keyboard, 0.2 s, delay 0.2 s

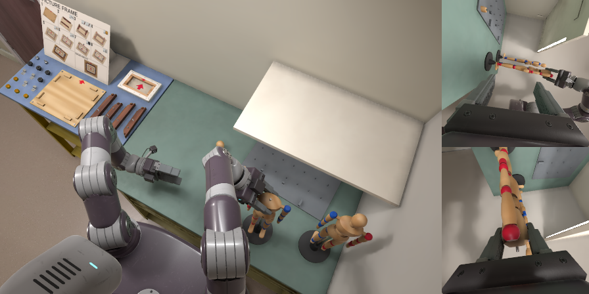R 146 898 259, 68 68 -29, 40 -1 92, 48. L -159 1103 416, 96 4 -28, 4 -100 -1, 81. Base. Camera 1284, 0 90 44, 100 0 0

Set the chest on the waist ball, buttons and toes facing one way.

R> d4 f8 e1 x10
